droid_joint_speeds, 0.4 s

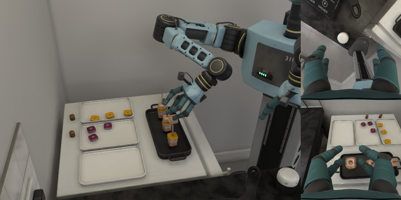R joints 107 43 -104 130 -123 106 29, 472 -205 184, 59 -45 -67, -60 -80 0, 37, tips 19 -27 131, 19 27 131, -19 27 131, -19 -27 131. L joints 118 47 -89 109 -64 104 -25, 398 164 284, 0 0 -100, 0 -100 0, 112, tips 19 66 131, 19 -66 131, -19 -66 131, -19 66 131. Torso joints 683. Base. Camera 1164 384 837, -59 -59 -56, -70 71 -1

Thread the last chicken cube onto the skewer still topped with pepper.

[-0.01, 0.00, -0.01, 0.00, -0.02, 0.00, 0.01, 0.84, 0.000, 0.028, 0.000, 0.000, -0.026, 0.000, 0.000, -0.030, 0.000, 0.000, 0.028, 0.000, 0.00, 0.00, 0.00, 0.00, 0.00, 0.00, 0.00, 0.00, 0.000, 0.000, 0.000, 0.000, 0.000, 0.000, 0.000, 0.000, 0.000, 0.000, 0.000, 0.000, 0.000, 0.000, 0.000, 0.000]
